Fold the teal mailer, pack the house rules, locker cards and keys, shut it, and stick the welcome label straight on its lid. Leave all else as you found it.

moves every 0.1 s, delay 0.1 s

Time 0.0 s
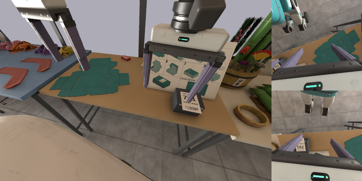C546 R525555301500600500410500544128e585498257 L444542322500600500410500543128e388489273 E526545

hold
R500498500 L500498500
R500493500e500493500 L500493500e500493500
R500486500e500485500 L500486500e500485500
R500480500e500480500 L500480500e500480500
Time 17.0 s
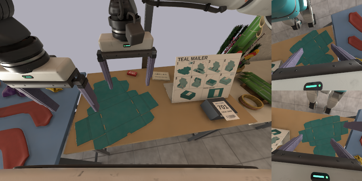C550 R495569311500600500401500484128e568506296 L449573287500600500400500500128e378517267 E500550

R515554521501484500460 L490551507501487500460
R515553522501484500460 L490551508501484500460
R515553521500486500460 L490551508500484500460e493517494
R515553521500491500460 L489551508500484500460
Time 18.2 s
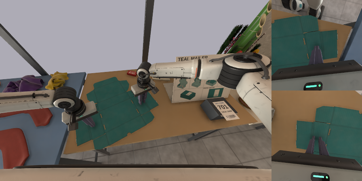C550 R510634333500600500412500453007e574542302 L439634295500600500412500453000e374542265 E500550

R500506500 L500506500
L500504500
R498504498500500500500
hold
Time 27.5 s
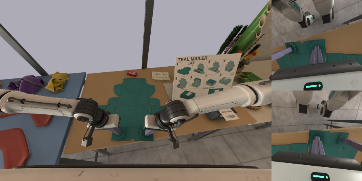C550 R515634285475597500403475502000e604546289 L477634285526597499403526501000e387549280 E500550

R518486500500500503500 L482486500500500497500
R523482499500500501500 L477482500500500499500
R521482498500500498500 L479483500500500503500e486482488
R523486500500500496500e513484489 L477487501500500505500e489486489
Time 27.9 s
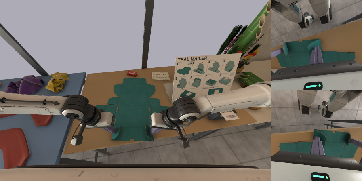C550 R522628285474597500403474502000e611542285 L470628285526597500403526501000e381545275 E500550

R528490501500500494500 L471490502500500505500e485489482
R538494503500500492500 L461494504500500507500
R547498506499500491500 L453498509500501509500
R548500517499500491500 L454500520500500509500
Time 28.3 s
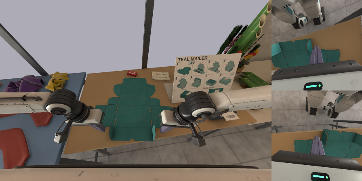C550 R537624285483599501401483502000e618536278 L456624287517599500402517502000e375539267 E500550

R544501527500500491500 L458501529500500509500
R539502534500500492500 L463502536500500509500
R536502537500500492500 L466502539500500508500
R535502538500500492500e498493503 L467501540500500508500e504495510
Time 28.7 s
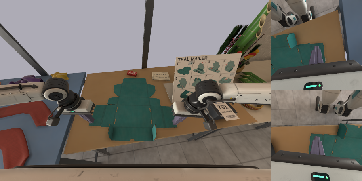C550 R555625297495600500400495502000e624534270 L438625300505600500400505502000e372538262 E500550

R532501536500500493500 L469501537501500507500e505495510
R520500523500500495500 L481501523501500505500e504497507
R507500507 Le502500502
L500500500
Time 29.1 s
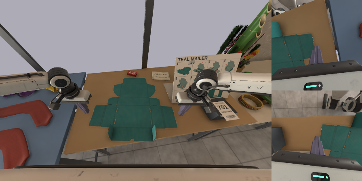C550 R566625309503600499400503502000e623532271 L427625312497600499400497502000e374536266 E500550

hold
R500503501 L500503500
R499518501 L498518499
R497532501 L497532499
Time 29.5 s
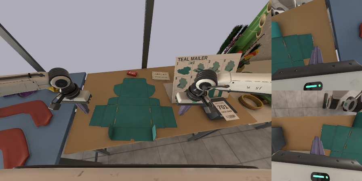C550 R566626310503600500400503502000e623532272 L427626312497600500400497502000e374536266 E500550

R497528500 L498527499
R498514500 L500514500
R498506500 L502506500
R496504500 L504504500
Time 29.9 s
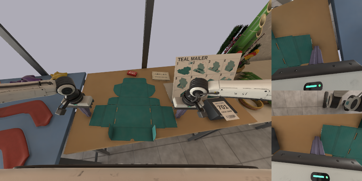C550 R565636310504600500400504502000e621536275 L427636312496600500400496502000e375540267 E500550

R494502500 L506502500
R492502500500499501500 L508502500500500499500
R493501500 L508501499e503499504
R495499500 L506499499e502497503
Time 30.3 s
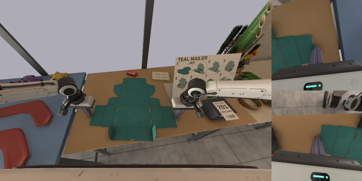C550 R563636310504600500400504501000e619537276 L428636312496600500400496501000e376541269 E500550

R497494500 L503494500
R497488500 L503488500
R495484500 L505484500
R493483500 L507483500
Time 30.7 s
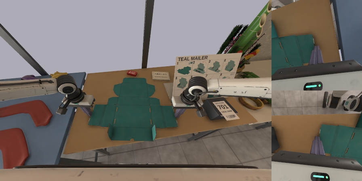C550 R563633310504600500400504501000e620536276 L429633312496600500400496501000e376539269 E500550

R490483500 L510483500
R488483500e496490504 L512483500
R486484500 L514484500
R484486500 L515486500
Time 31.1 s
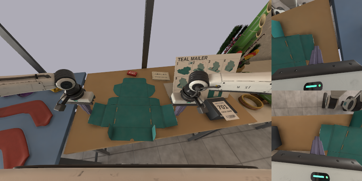C550 R560626310505600500400505502000e619533277 L431626312495600500400495501000e376537269 E500550

R483488500 L517489500
R485491500 L516491500
R496501500 L504500500
R510510500 L490510500
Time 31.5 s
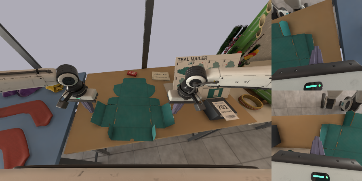C550 R555622310504600500400504502000e616530279 L437622312496600500400496502000e378535272 E500550

R518513500 L482513500
R518508501 L482508502
R510491509 L490490510
R500476520 L501475520
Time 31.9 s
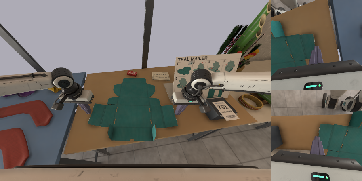C550 R562625310503600500400503501000e620532275 L430625312497600500400497501000e375537268 E500550

R487479530 L513480530e518489523
R479491536e472494528 L522492536
R476499539 L526498538
R475502538 L527502537
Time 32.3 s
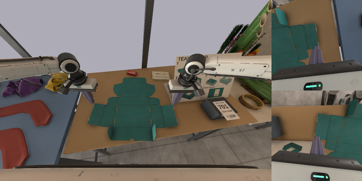C550 R555617324503600499400503501000e614529281 L436617326497600500400497502000e382532276 E500550

R476515529 L525515528
R480524521 L521524520
R488518511 L512519510
R496506503 L504507503
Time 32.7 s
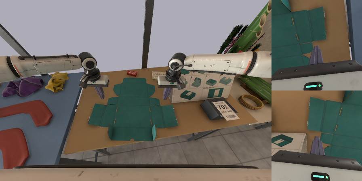C550 R546624335503600499400503501000e601532291 L446624336497600499400497502000e394535287 E500550

R500500500
hold
hold
hold
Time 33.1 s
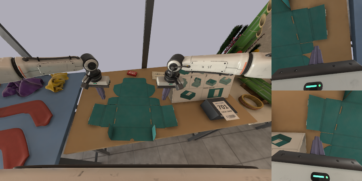C550 R546625336503600500400503501000e600533292 L446625337497600500400497501000e395537288 E500550

R499518501 L500517501
R499534501 L499533502
R500530501 L499530501
R500514501 L500514500
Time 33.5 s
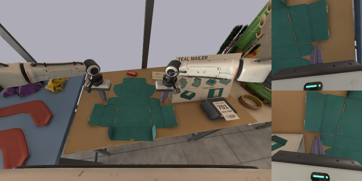C550 R546634336503600499400503501000e598537293 L446634337497600499400497502000e396540289 E500550

R498505499 L502505499
R496503500 L504504500
R495502501 L505502500
R493502501 L507502500
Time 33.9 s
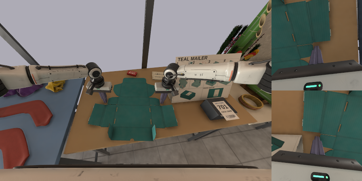C550 R545636336504600500400504501000e597539294 L447636338496600500400496501000e397542290 E500550

R494501500 L506501500
R496499500 L505499500
R496494500 L504494500
R495488500 L504488500
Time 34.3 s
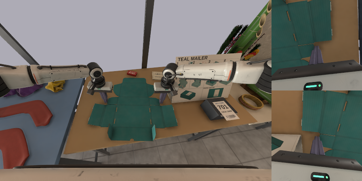C550 R544636336504600500400504501000e596539294 L448636337496600500400496501000e398542290 E500550

R494483500 L506483500
R492481500e498487501 L509481500e500497500
R489481500 L511480500e502489502
R486481500 L513482500
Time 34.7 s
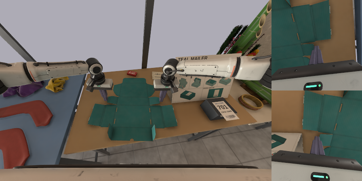C550 R542629336504600500400504501000e596536294 L449629337496600500400496501000e398541290 E500550

R484484499 L516484500
R486487500500500502500 L515487499500500498500
R504497499500500507500 L497497500500500493500
R522508499500500512500 L478508500499500488500
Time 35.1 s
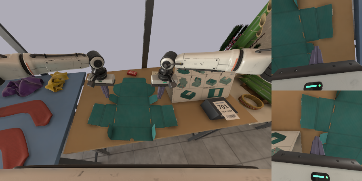C550 R538622336502600500400502501000e594532295 L454622337498600500400498502000e400536291 E500550

R521525499500500516500 L479524500500500484500
R507535500500500518500e526524481 L493535500500500482500
R495525500500500515500 L505525500500500485500
R488505501501500510500 L512505500500500490500
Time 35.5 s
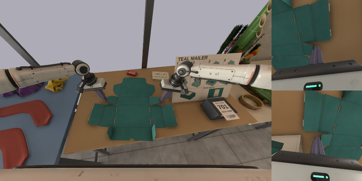C550 R544633336479598500402479502000e607540287 L448633337521598499402521501000e389544283 E500550

R486491500501500505500 L514491500500500494500
R485486500500500502500 L515487500
R480486500500500503500 L520487500500500497500
R477488500500500505500 L524488499500500496500
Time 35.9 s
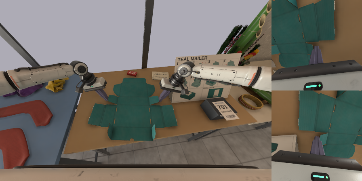C550 R539630337472596501404472501000e609541286 L453630338529596500404529501000e388545282 E500550

R480489500500500506500 L520488499500500494500
R481489500500500508500 L520488499500500492500e500499500
R481496500 L519496500e504500503
R481502501500500502500 L519503500500500498500e508501507
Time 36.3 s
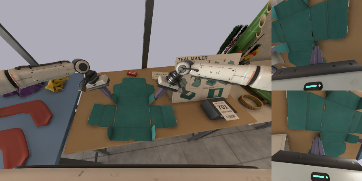C550 R530626336463593500407463502000e608542287 L462625337537593499407537501000e389545282 E500550

R482507501 L517507500
R485509500 L515508500
R487511500 L513510500
R488512500 L512512499
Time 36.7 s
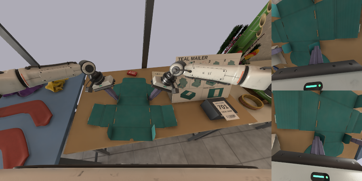C550 R523628337463593500407463501000e604543290 L469627337538593500407538501000e392546286 E500550

R488511500500500498500 L513512499500500502500
R486509500500500496500 L514510500500500504500
R487508500500500494500 L513508500500500506500
R490507501500500492500 L510506500500500508500
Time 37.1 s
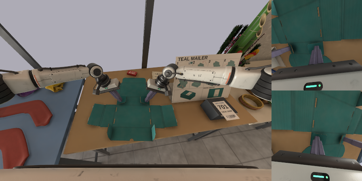C550 R517632336466594500406466502000e598545293 L475632337534594499406534501000e397548289 E500550

R492505501500500493500 L508505500500500507500
R496502501500500495500e486493507 L504502500500500505500
R507494500500500499500 L493494500500500501500
R518486500500500503500 L482486500500500497500
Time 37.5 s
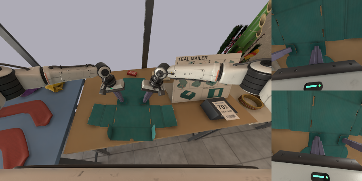C550 R515634337475597500403475501000e590543297 L477633337525597499403525501000e404546293 E500550

R523482499500500501500 L476482501500500499500
R521482499500500498500 L479482500500500502500e488486494
R523486500500500496500 L477486501500500504500
R526488500500500495500 L474488501500500505500
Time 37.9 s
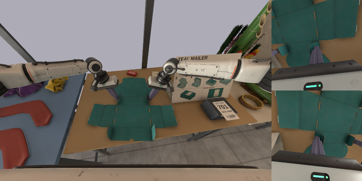C550 R524626336475597500403475502000e598539294 L468626337525597500403525501000e397543289 E500550

R520481500500500495500 L480481500500500504500
R510474500500500496500 L490474500500500504500
R497474499500500497500 L503475499500500504500
R486481498499500497500 L515481498500500504500
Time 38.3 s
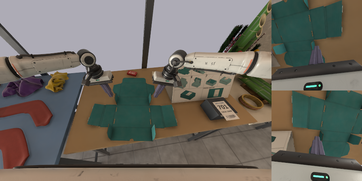C550 R531617337481598501402481502000e602534292 L461617337519598500402519501000e394538287 E500550

R476490497499500497500 L524490497500500503500
R472497498500500497500 L527497497500500502500e521493513
R481500498 L518500497e515495509
R493500499 L507500499500500501500e507499504
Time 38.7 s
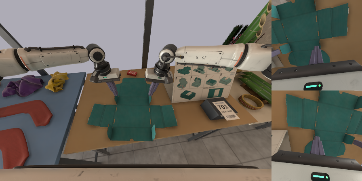C550 R521613335486599500401486501000e594530295 L471613336514599500401514501000e400534292 E500550

hold
hold
R499498489499512498540e499492500 L504504495499500500540
R498496477498524496540e499485499 L509508489498500501540
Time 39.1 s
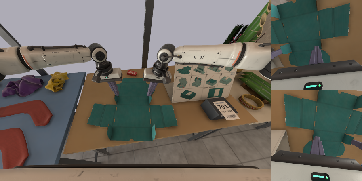C550 R520613335486599501401486504000e592530296 L471613336514599500401514501000e402533292 E500550

R498494472498528495540 L512510486498500502540
R499495472498529495540 L512511487499500503540
R499495472497530495540 L513510487499500503539
R499495471497529495524 L513510487498500502500
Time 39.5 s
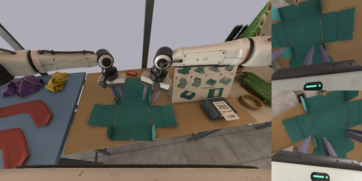C550 R520611323494600502411494545061e592524296 L476618330510599497401510501038e405534294 E500550

R500496469498529496500 L513510487498500502500
R501497467498530497500 L512510488498500502500
R503499465498530499500 L512510488498501502500
R504501463499530500500e507490495 L512511488498501502500
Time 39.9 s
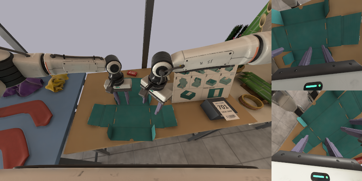C550 R520609309500600500438500579076e590520295 L482622325507600494400507500044e411536297 E500550

R505502461500530500500e507490495 L512512488499500502500
R505502462500530500500 L511512488499500502500
R505505464499530500500 L511512488498500502500
R505510468499528500500 L511512489498500503500
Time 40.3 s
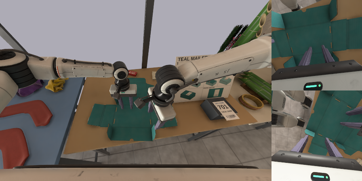C550 R522610292500600501479499598076e593517294 L487627319504600492400504501044e416539299 E500550

R505528476499518500500 L511513489498500503500
R504544485499508500500 L511513489
R502542493 L507512493499500501500
R500529499e494517505 L502511498
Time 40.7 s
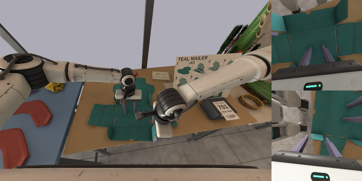C550 R524624283500600500501500600076e591523295 L492633315500599490400500501044e423542300 E500550

R500516503e496507503 L500511500e501504500
R500506506 L500512500e503504500
R500500508 L500515499500501500500
R500497510 L500518498
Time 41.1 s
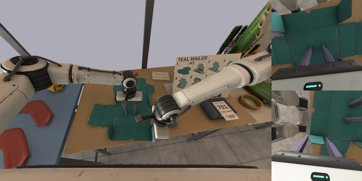C550 R524630285500600500501500600076e590528298 L492636315500599490400500501044e425544301 E500550

R500492511 L500518497499502500500
R500489510 L500518497499503500500
R501487513503500500500
R501487515505500500500
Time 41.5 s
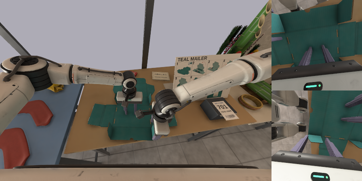C550 R524627288500600499501501600078e591527297 L492636316500600491400500501044e424544302 E500550

R500487518508500500500
R500488520510500500500
R501488522511500500500
R501490523511501500500
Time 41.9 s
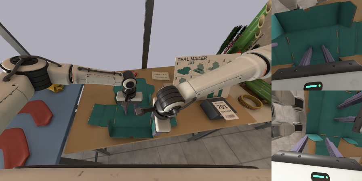C550 R524621292500600509500491600078e592522296 L492636316500600492400500501044e424544302 E500550

R501493524512501500500 L500518497
R501496525512500500500 L500518497497502500500
R501499525510500499500e495495501 L500517498497501500500
R502503525508501499500e495497502 L500517499
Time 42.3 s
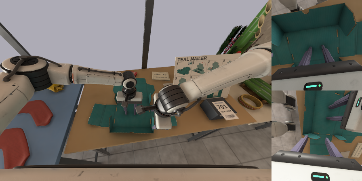C550 R524616300499598522501478598077e592519296 L492636316500600491400500501044e424544302 E500550

R502507523506501500500 L500516499498500500500
R502509521504500500500 L500515500
R501510519503500500500 L500512500
R501510517 L500507500
